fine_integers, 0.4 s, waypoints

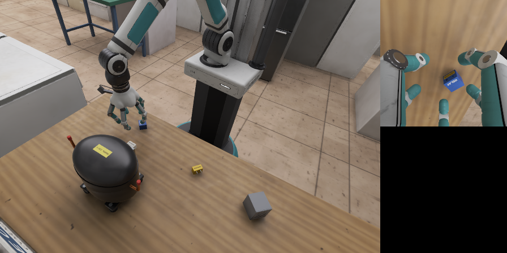R 544 -87 59, -9 6 -99, -78 61 11, 82, tips 0 -48 147, 47 -15 147, 29 40 147, -29 40 147, -47 -15 147. Base. Camera 925 414 635, -61 -35 -71, -58 81 9
54367,-8749,5943,13543,-27720,-1464,8159,0,-4845,14689,4656,-1514,14664,2867,3970,14681,-2861,3974,14659,-4662,-1519,14675,0,0,0

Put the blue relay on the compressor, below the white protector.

54442,-8782,2188,13590,-27809,-1469,8134,0,-4826,14687,4621,-1501,14658,2795,3897,14676,-2833,3947,14653,-4630,-1506,14670,-5,2,0
